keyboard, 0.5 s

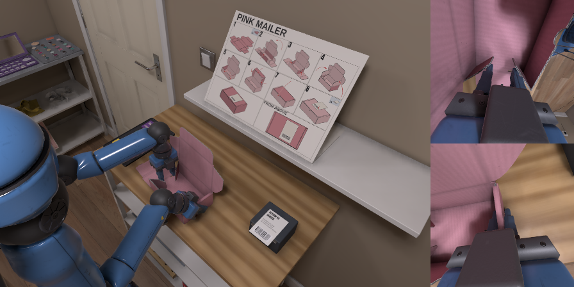R -54 935 633, 49 77 42, 66 -1 -75, 13. L -192 909 763, 0 100 0, -77 0 -64, 40. Base. Camera 1808, 0 70 72, 100 0 0

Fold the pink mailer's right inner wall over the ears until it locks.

R> x13 L> d7 s8 z53
